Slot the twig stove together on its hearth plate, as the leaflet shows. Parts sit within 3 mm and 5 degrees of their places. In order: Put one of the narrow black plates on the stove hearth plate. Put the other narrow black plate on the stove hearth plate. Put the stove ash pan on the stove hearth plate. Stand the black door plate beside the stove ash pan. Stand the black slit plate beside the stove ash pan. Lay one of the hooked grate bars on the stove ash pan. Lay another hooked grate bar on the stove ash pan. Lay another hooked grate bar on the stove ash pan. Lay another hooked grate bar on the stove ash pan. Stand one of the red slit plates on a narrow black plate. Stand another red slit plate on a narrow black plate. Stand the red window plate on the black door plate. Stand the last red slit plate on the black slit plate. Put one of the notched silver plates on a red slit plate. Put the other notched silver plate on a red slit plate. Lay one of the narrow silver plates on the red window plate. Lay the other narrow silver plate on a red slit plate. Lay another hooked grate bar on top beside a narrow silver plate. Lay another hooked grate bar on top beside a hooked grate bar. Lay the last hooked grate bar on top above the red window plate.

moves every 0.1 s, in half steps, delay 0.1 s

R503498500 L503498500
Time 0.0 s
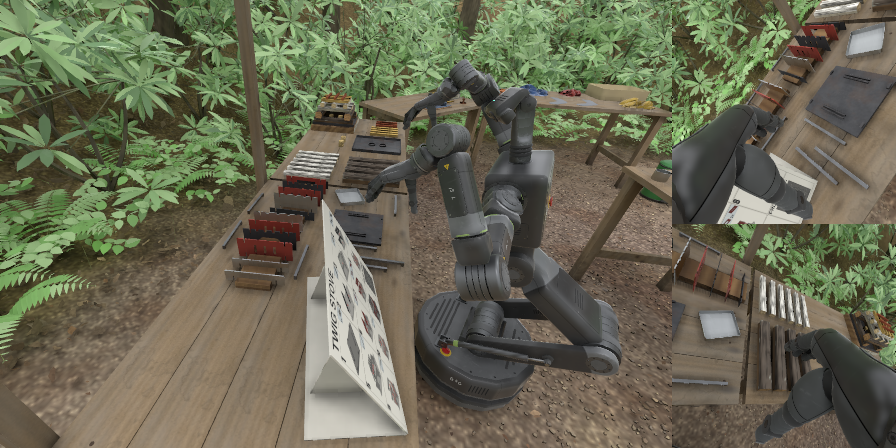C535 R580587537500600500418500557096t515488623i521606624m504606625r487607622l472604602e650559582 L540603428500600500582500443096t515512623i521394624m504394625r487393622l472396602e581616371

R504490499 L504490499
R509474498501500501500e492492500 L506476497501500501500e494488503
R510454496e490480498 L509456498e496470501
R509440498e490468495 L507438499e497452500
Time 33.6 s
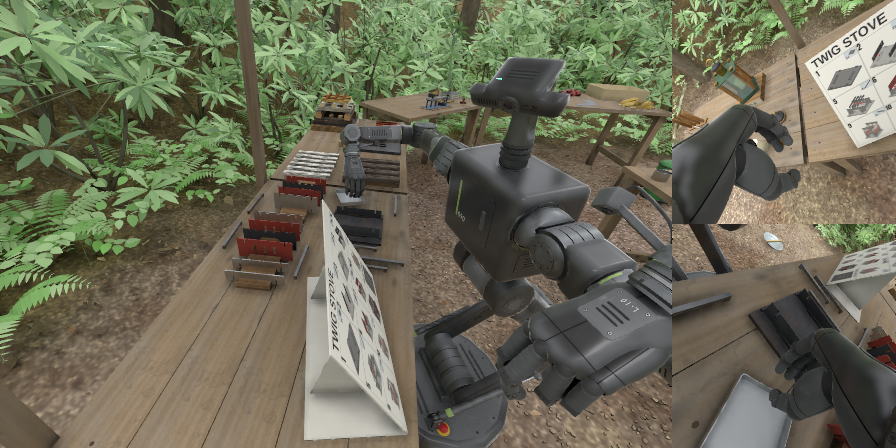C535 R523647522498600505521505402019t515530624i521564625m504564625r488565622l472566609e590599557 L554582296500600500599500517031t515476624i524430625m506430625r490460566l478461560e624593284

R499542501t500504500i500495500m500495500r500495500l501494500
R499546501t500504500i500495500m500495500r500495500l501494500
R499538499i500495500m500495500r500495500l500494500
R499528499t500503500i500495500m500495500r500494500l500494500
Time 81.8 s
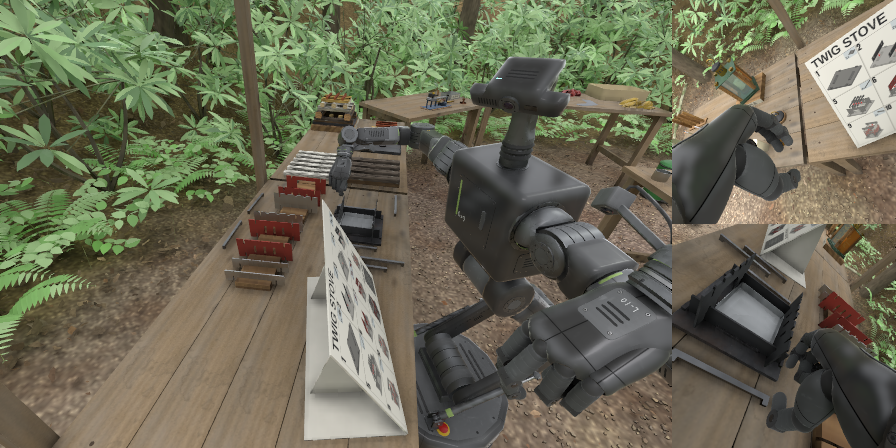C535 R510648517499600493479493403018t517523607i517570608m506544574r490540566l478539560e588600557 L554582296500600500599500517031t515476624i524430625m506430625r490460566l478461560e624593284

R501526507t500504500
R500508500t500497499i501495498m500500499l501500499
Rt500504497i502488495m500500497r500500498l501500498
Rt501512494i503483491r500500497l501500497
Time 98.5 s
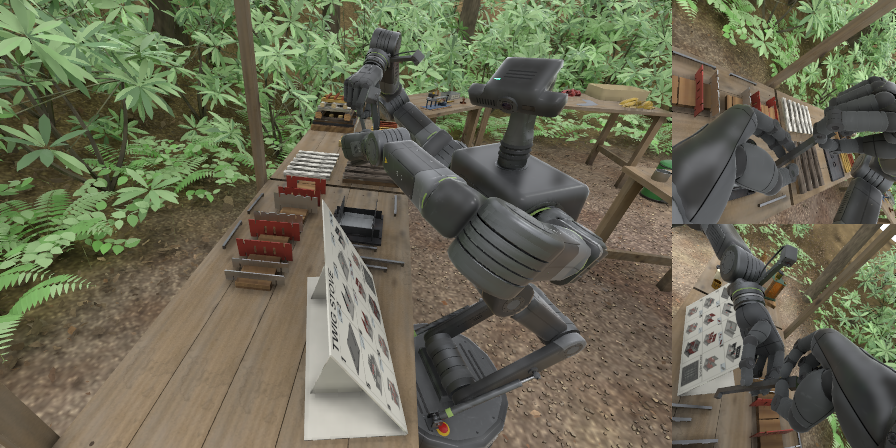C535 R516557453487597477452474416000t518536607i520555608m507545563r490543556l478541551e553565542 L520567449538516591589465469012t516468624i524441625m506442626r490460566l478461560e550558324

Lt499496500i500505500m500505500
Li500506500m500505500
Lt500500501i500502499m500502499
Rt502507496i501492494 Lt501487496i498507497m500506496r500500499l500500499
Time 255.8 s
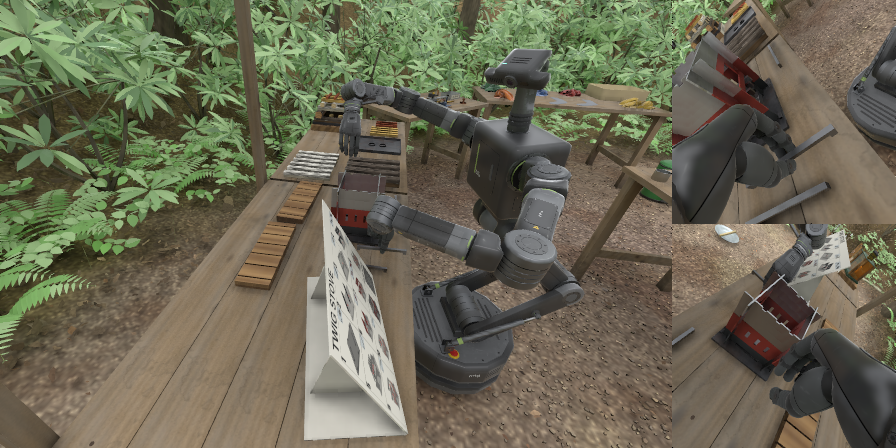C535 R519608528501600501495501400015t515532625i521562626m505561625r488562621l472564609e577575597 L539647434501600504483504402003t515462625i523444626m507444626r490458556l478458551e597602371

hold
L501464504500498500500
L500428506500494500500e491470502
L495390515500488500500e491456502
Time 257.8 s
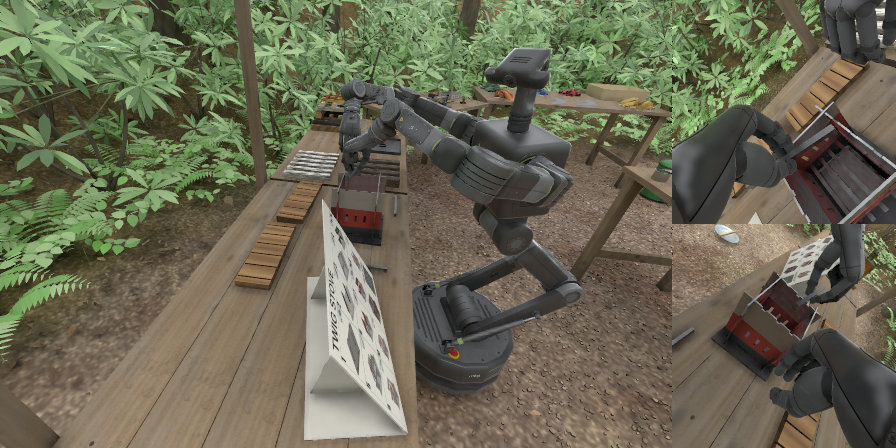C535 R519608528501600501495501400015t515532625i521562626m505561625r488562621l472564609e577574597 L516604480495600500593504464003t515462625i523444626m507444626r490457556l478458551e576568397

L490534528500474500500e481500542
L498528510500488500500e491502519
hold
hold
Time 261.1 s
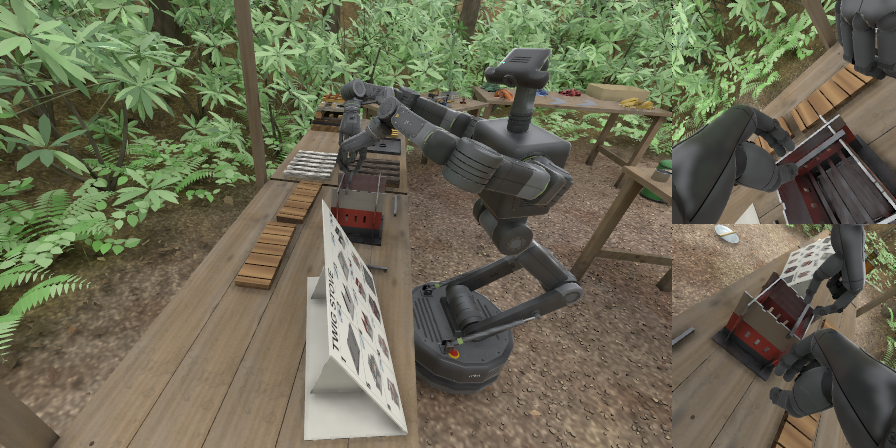C535 R519608529500600500495500400015t515532625i521562626m505561625r488562621l472564609e577574597 L515602480495600498594504467015t514468625i523439626m507438626r490460562l478460556e575565401

L517502417496562496500t501499500r500500502l500500502e534538421
L517534414494564497500i500501500r500500502
L520550417494566500500r500500502
L518558419494566500500r500500502l501500501
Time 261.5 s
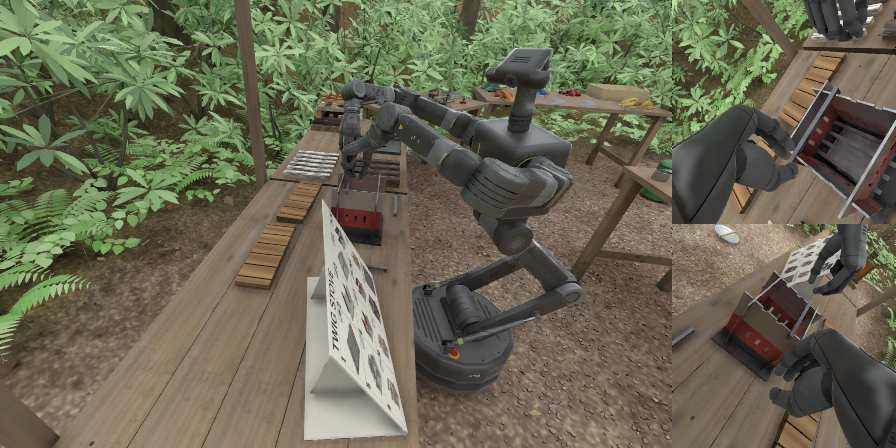C535 R519608528501600500495501400015t515532625i521562626m505561625r488562621l472564609e577575597 L517605466497600497577501436014t515467625i523439626m507439626r490460564l478460558e580571390

L521566419494566500500
L518572419493564501500
L520578417493564501500l500501501
L520586417493566501500e524548473
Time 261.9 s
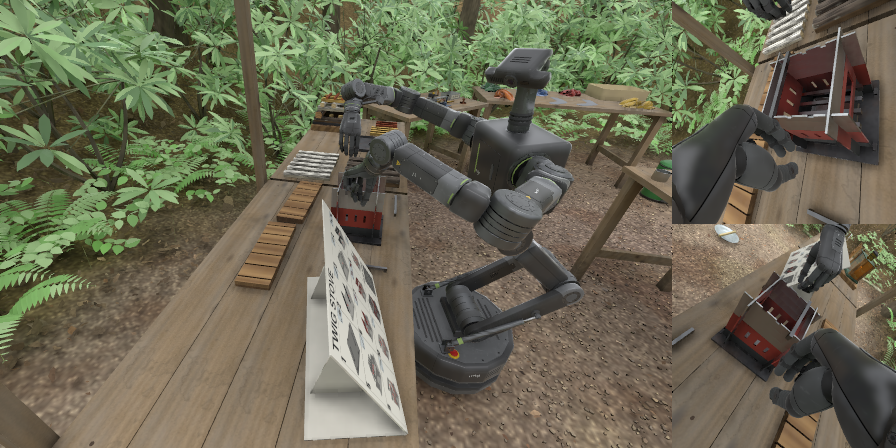C535 R519608528500600500495500400015t515532625i521562626m505561625r488562621l472564609e577574597 L521618450495600495543498410013t515467625i523440626m507439626r490460566l479460559e586583379

L520590417494566503500e521544478
L518594422493564504500
L518592427494558505500
L514580444496546504500
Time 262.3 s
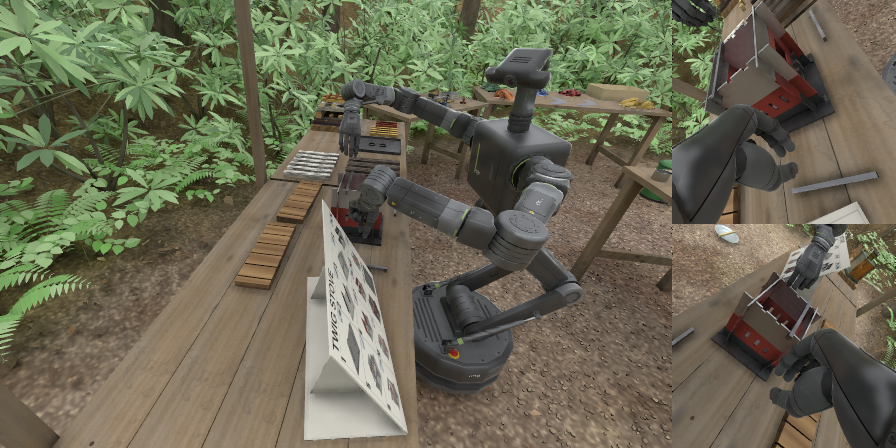C535 R519608528501600501495501400015t515532625i521562626m505561625r488562621l472564609e577575597 L524638433490599494497494400013t515467625i523440626m507439626r490460566l478461560e592594374

L510566461497532503500
L505538482499518501500
hold
L501498501
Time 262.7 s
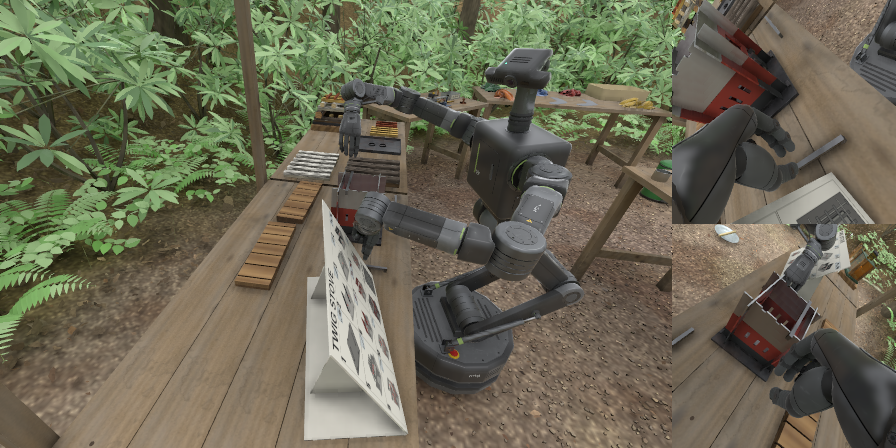C535 R519608528501600501495501400015t515532625i521562626m505561625r488562621l472564609e577575597 L525647427488599495482493402013t515467625i523440626m507439626r490460566l478461560e592598374

L501496501
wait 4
L503496503
hold
hold
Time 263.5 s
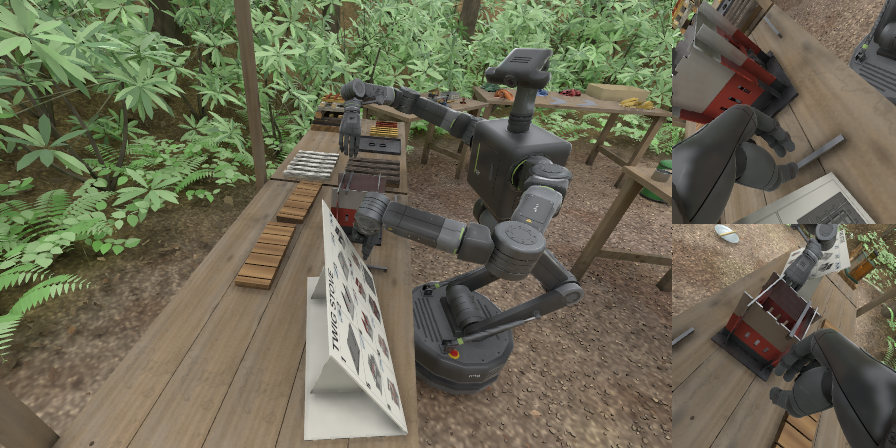C535 R519608528501600501495501400015t515532625i521562626m505561625r488562621l472564609e577575597 L525647428488599495482493402013t515467625i523440626m507439626r490460566l478461560e592598374

hold
L501518499t500501500i500498500m500499500
L501536499499500499500t500502500m500498500
L501550499e494512505
L500544500
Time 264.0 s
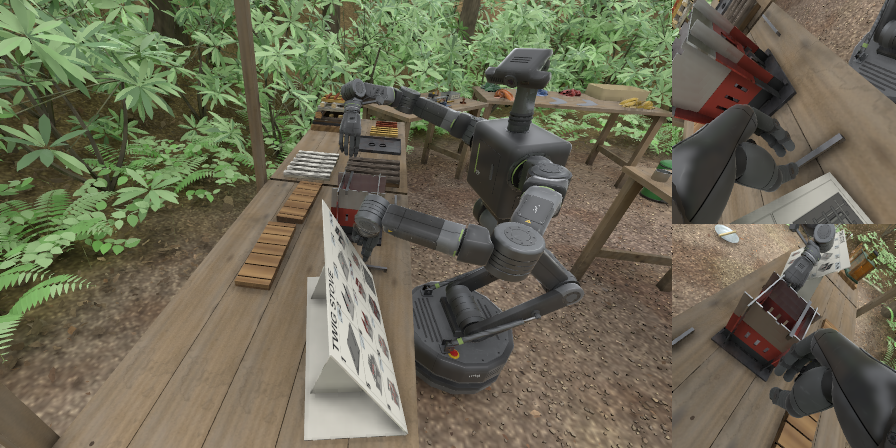C535 R519608528501600501495501400015t515532625i521562626m505561625r488562621l472564609e577575597 L525650427488599494482492402015t515468625i523438626m507438626r490460566l478461560e592600374

L500534500
L503522500
L503510500
hold
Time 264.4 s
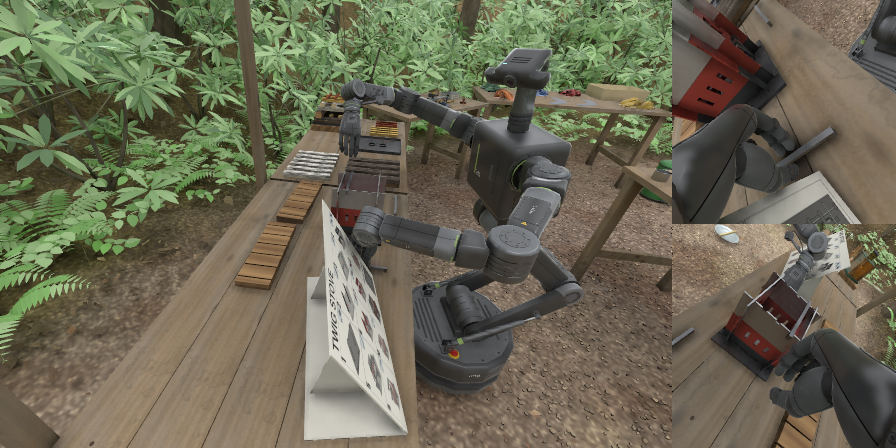C535 R519608528501600501495501400015t515532625i521562626m505561625r488562621l472564609e577575597 L525657427489599494482492402017t515469625i523438626m507437626r490460566l478461560e592602375

L501498501
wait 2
Lt500492500i500505500m500506500
hold
Lt500492499i500506499m500506499
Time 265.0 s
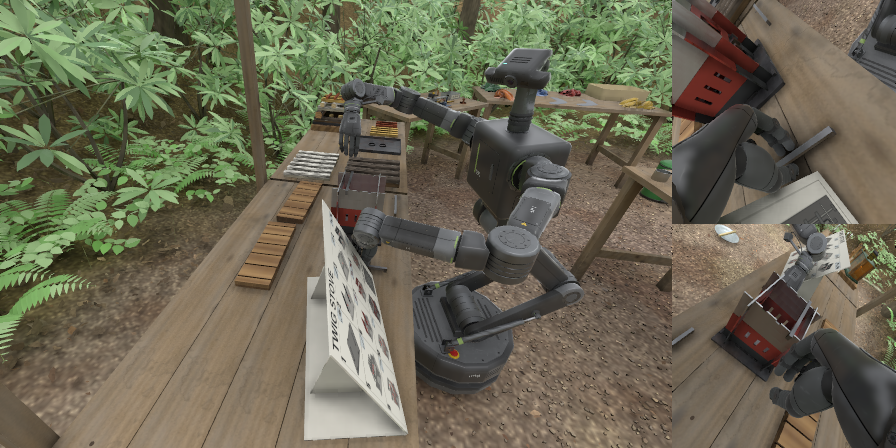C535 R519608528501600501495501400015t515532625i521562626m505561625r488562621l472564609e577575597 L525658427489599494482492402011t515466625i523440626m507440626r490460566l478461560e592602375

Lt500498499i500506500m499506499
Lt500493498i500502499m499503499
Lt501486496i499504498m499505498r500500498l501499498
L503492500t502479493i499506497m500506497r500500497
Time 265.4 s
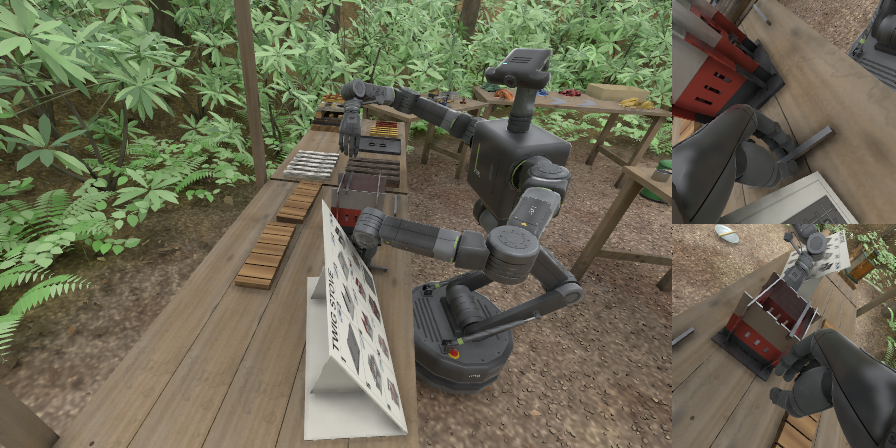C535 R519608528501600501495501400015t515532625i521562626m505561625r488562621l472564609e577575597 L525658427489599494482492402005t515464625i524444626m506444626r490460566l478461560e592602375

L503478500t502480493i498508497m500508496l501500497
L501456501i498509497m499509495r500500497l501500497
L501434501r500500497
L501438501l500500498
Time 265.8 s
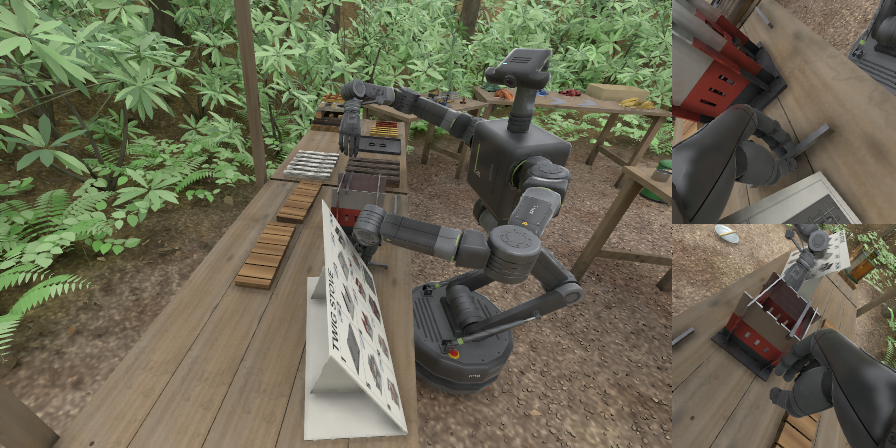C535 R519608528501600501495501400015t515532625i521562626m505561625r488562621l472564609e577575597 L525655427489599494482492402003t515461625i523442625m507443626r490460563l479461557e592601374

L501462501m500509496r500500497l500500498
hold
Lr500499497l500499498
hold
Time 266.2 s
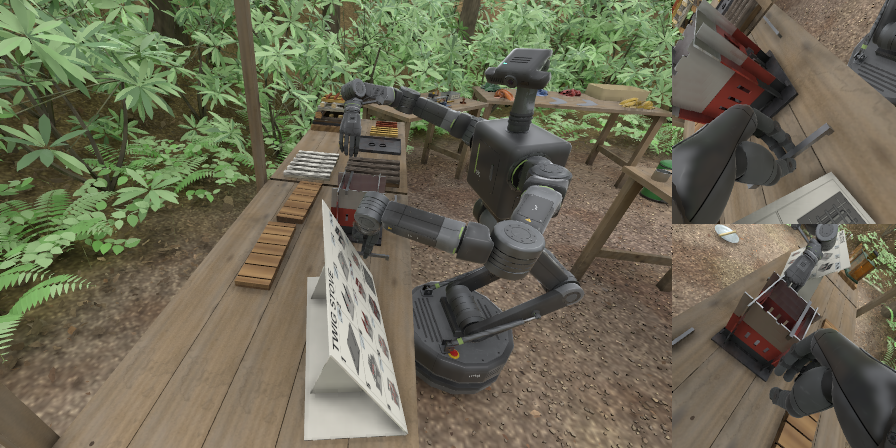C535 R519608528501600501495501400015t515532625i521562626m505561625r488562621l472564609e577575597 L525647427489599494482492402003t515461625i523442626m506443626r490460559l479460554e592598374

L503492500
L503464503499498501500r500499498l500499498
L501430510500492500500
L502398526500480500500e496458501
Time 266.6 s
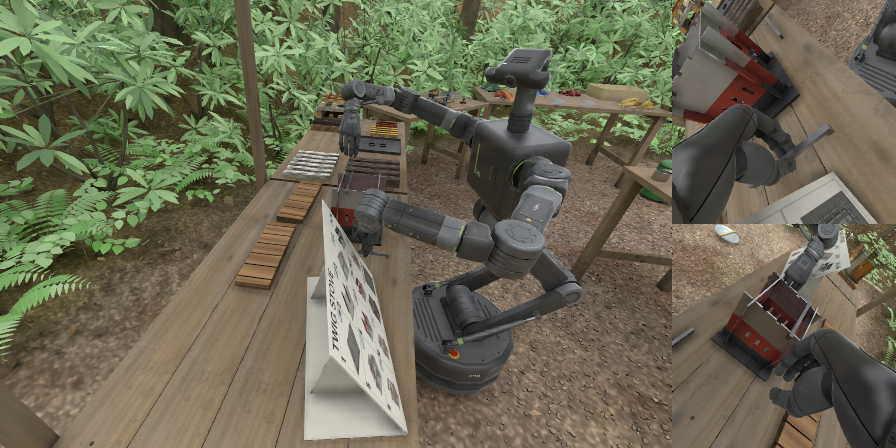C535 R519608528501600501495501400015t515532625i521562626m505561625r488562621l472564609e577575597 L525643428488599494483492402003t515461625i523443626m507443626r490459557l478459552e592598374

L501384543503470500500r499498499e497450503
L499380558503458500500e491446508
L498388569503448500500e489450512
L499404576503442500500e489450515
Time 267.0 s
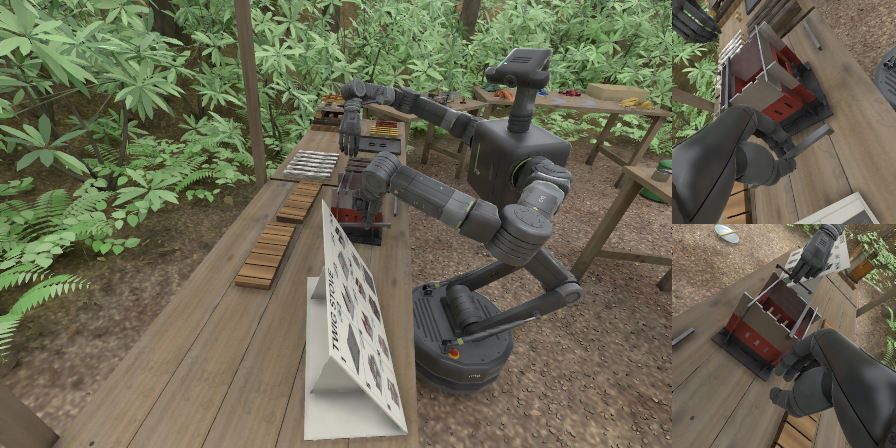C535 R519608528501600501495501400015t515532625i521562626m505561625r488562621l472564609e577574597 L525622436490599493505493400003t515461625i523443626m507443626r490457556l478459551e591589374

L498414578503438503500e489450518
L500428578504438502500
L500438578504438502500
L499448579504440502500
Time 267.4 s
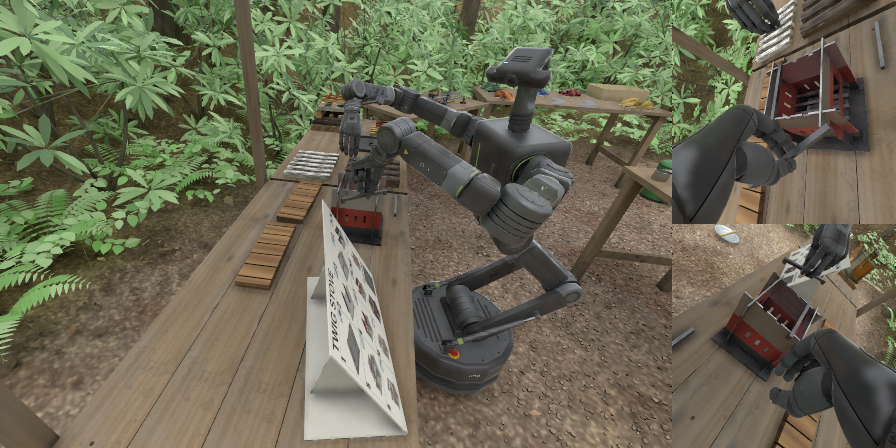C535 R519608528501600501495501400015t515532625i521562626m505561625r488562621l472564609e577574597 L524607450493599491544495410003t515461625i523443626m507443626r490457556l478459551e589579378

L498456578503438503500
L498464578503438503500
L499470576503438503500e471440564
L500482578501438504500
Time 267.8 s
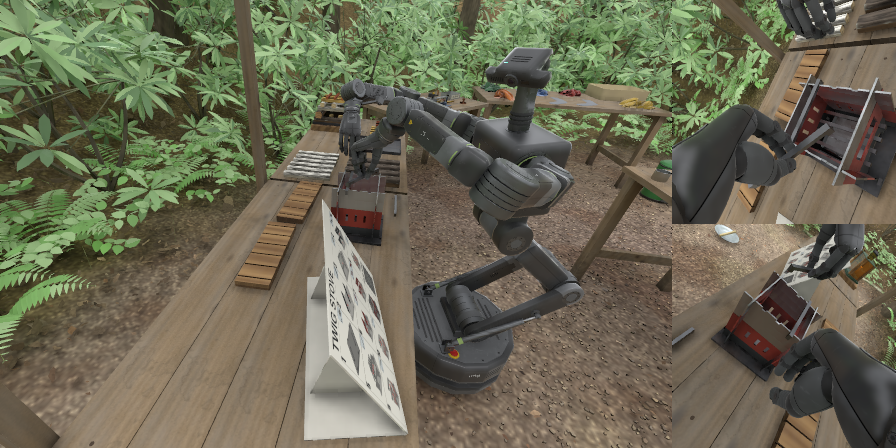C535 R519608528501600501495501400015t515532625i521562626m505561625r488562621l472564609e577574597 L523599465495599490576497435003t515461625i523443626m507443626r490457556l478459551e583570387

L500494578501438504500
L501518572501442504500
L500540562503450503500
L499556541501466501500
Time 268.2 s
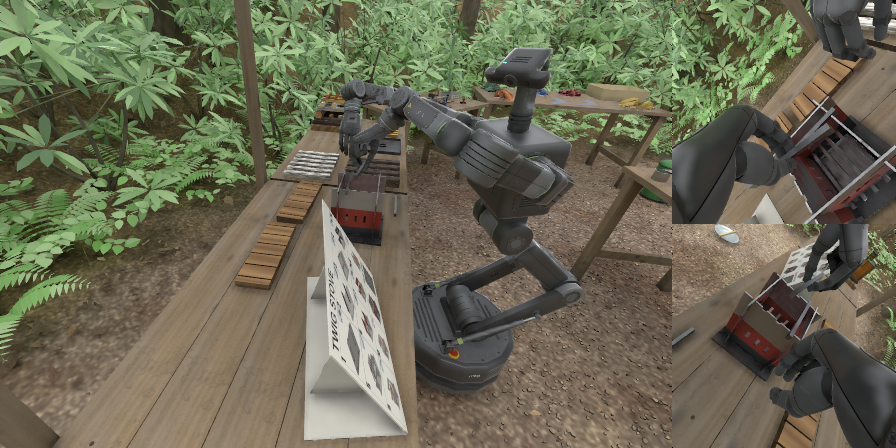C535 R519608528501600500495500400015t515532625i521562626m505561625r488562621l472564609e577574597 L523600480496599489595500469003t515461625i523443626m507443626r490457556l478459551e577560401

L501558518501482501500
L501538501
hold
hold
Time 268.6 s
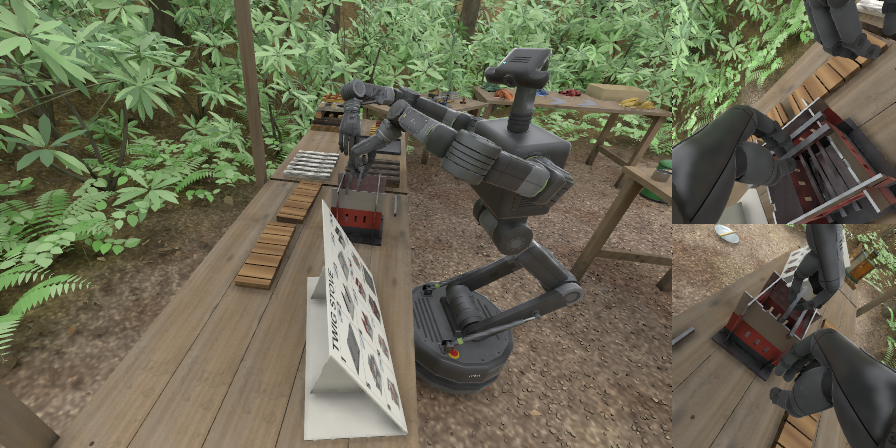C535 R519608528501600500495501400015t515532625i521562626m505561625r488562621l472564609e577574597 L523610484497599489598501480003t515461625i523443626m507443626r490457556l478459551e573563408

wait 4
L503498497
hold
hold
Lt501483493i498510496
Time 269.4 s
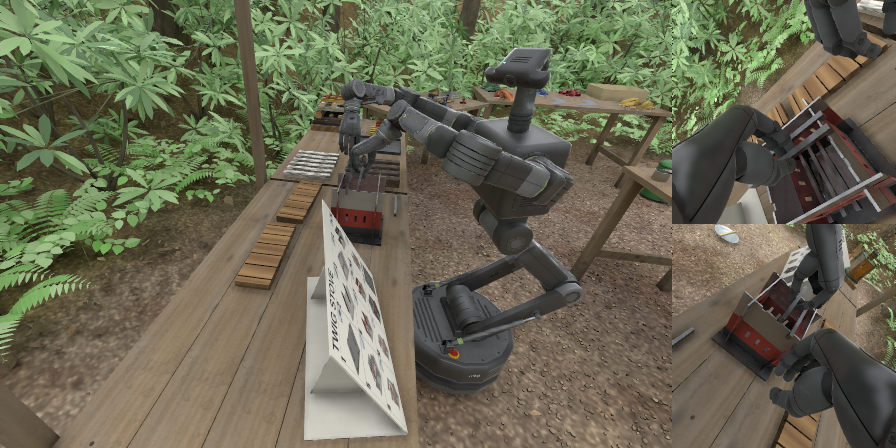C535 R519608528501600500495500400015t515532625i521562626m505561625r488562621l472564609e577574597 L523610484497599489598501480003t515461625i523443626m507443626r490457556l478459551e573563408

hold
hold
L503502500
L504508502
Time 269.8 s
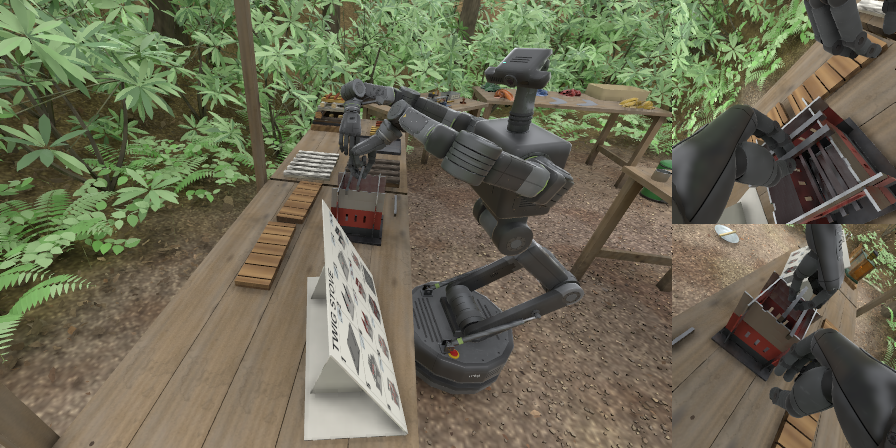C535 R519608528501600500495500400015t515532625i521562626m505561625r488562621l472564609e577574597 L523610484497599489598501480003t515461625i523443625m506443626r490457556l478459551e573563408

L504512502e498500504
L503510500
L501506499
hold
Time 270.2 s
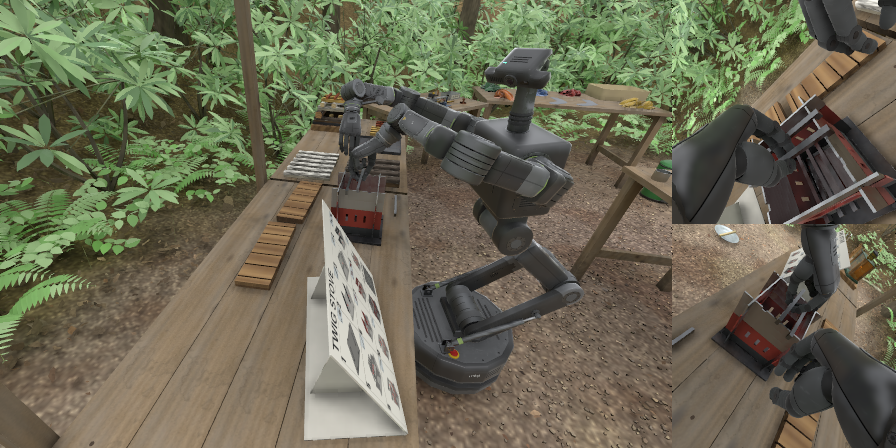C535 R519608528501600500495500400015t515532625i521562626m505561625r488562621l472564609e577574597 L523612484497599489598501480003t515461625i523443625m506443626r490457556l478459551e573563408

hold
hold
L501500499499498496500
L501504499496496493500
L501508499
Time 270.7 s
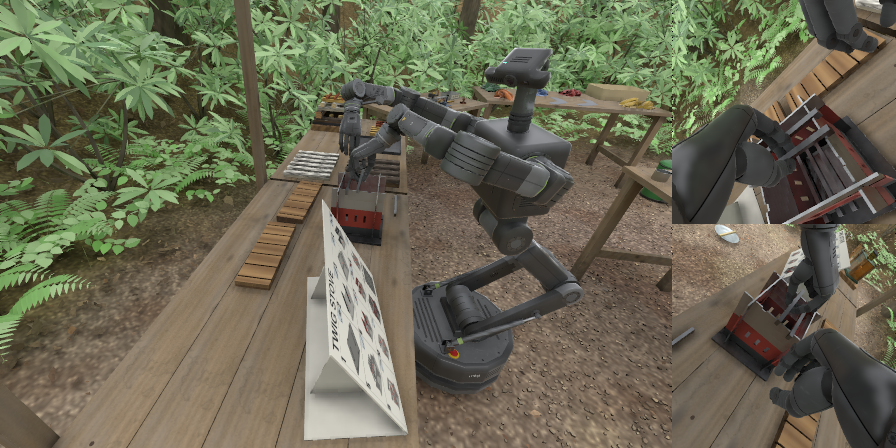C535 R519608528501600500495500400015t515532625i521562626m505561625r488562621l472564609e577574597 L523613484498599489598499480003t515461625i523443625m506443626r490457556l478459551e573563408

L501510499
L501508499500498500500
hold
hold
